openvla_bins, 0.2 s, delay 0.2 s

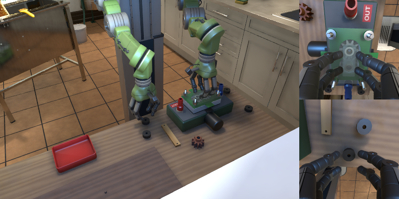R -19 57 956, 3 79 61, -85 34 -40, 34, tips 18 -25 146, 18 25 146, -18 25 146, -18 -25 147. L 214 -31 952, 3 79 62, -46 -54 71, 23, tips 18 20 146, 18 -20 146, -18 -20 146, -18 19 146. Base. Camera 1548, -3 -79 -61

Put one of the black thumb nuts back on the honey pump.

128 128 128 128 128 128 69 128 128 128 128 128 128 128 128 128 128 128 128 128 128 128 128 128 128 18 128 128 128 128 128 128 128 128 128 128 128 128 128 128 128
